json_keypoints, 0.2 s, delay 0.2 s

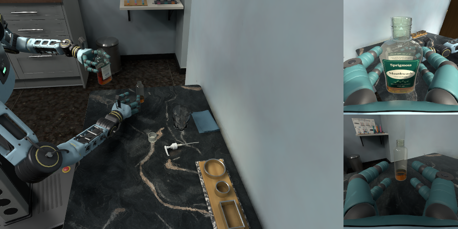R 552 -40 63, 71 71 -4, 71 -71 0, 41, tips 19 -29 130, 19 28 130, -19 28 130, -19 -28 130. L 460 120 182, 57 -82 -9, -82 -57 0, 66, tips 19 41 131, 19 -41 131, -19 -41 131, -19 41 131. Base. Camera 356 -893 717, 32 68 -65, 92 -40 3
{"right": {"points": [467.5, -124.8, 67.5, 530.9, -18.5, 62.5, 573.7, -61.3, 62.6], "thumb": [18.6, -29.1, 130.4], "index": [18.6, 27.6, 130.1], "middle": [-18.6, 27.6, 130.1], "ring": [-18.6, -27.6, 130.1]}, "left": {"points": [391.9, 218.0, 192.7, 425.1, 95.5, 181.7, 495.4, 144.6, 181.7], "thumb": [18.7, 41.0, 130.8], "index": [18.6, -40.9, 131.2], "middle": [-18.6, -40.7, 131.3], "ring": [-18.6, 41.0, 131.3]}, "base": [0.0, 0.0, 0.000]}

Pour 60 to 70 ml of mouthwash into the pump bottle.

{"right": {"points": [502.9, -89.1, 65.7, 563.8, 19.6, 60.5, 611.6, -28.2, 60.6], "thumb": [18.6, -32.1, 131.4], "index": [18.6, 31.6, 131.1], "middle": [-18.6, 31.6, 131.1], "ring": [-18.6, -32.6, 131.1]}, "left": {"points": [392.0, 218.3, 193.0, 431.1, 99.9, 182.0, 489.5, 140.6, 182.0], "thumb": [18.6, 23.6, 129.1], "index": [18.6, -14.4, 127.2], "middle": [-18.6, -14.2, 127.2], "ring": [-18.6, 15.4, 127.3]}}
